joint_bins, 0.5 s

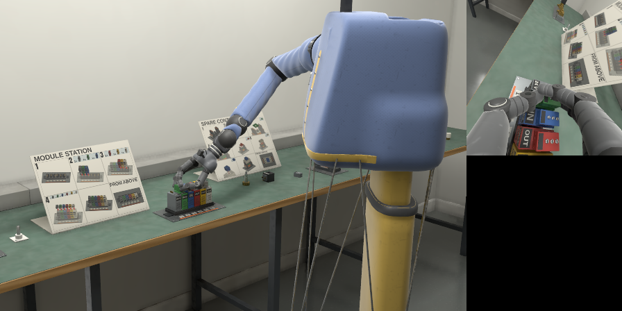R joints 55 71 -100 128 1 -36 134, 630 -253 113, 66 36 -66, 69 -63 36, 6, tips 0 -11 172, 15 -3 167, -15 37 180. Torso joints 889. Base. Camera 332 2079 853, 4 -97 -25, -100 -4 1

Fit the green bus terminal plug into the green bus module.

125 127 128 125 132 129 125 0 128 128 128 128 128 128 128 128 128 128 128 128 128
